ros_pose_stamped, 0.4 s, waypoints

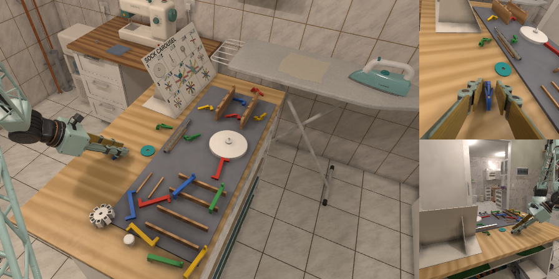R 733 259 877, 52 -51 -69, -62 -77 10, 34. Base. Camera 70 -247 1726, 68 15 -72, 24 -97 3
pose: {position: {x: 0.7328, y: 0.2589, z: 0.8768}, orientation: {x: 0.873, y: -0.286, z: 0.354, w: 0.175}}
gripper: {position: 0.0342}
base: {forward: 0.0000, left: 0.0000, turn_left: 0.000}

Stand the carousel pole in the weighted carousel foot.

pose: {position: {x: 0.7895, y: 0.2076, z: 0.9522}, orientation: {x: 0.836, y: -0.418, z: 0.321, w: 0.150}}
gripper: {position: 0.0416}
base: {forward: 0.0001, left: 0.0002, turn_left: 0.000}
